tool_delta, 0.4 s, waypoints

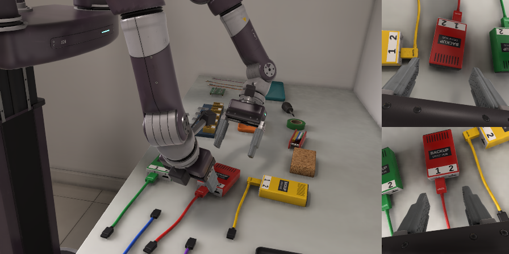R 38 416 662, 30 79 53, 87 0 -50, 56. L 133 416 824, -31 78 -54, -87 -2 49, 84. Camera 486, 2 40 92, 100 -5 0

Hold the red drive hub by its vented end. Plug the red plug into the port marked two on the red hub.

R499500503500500500500 L499498504500499501500
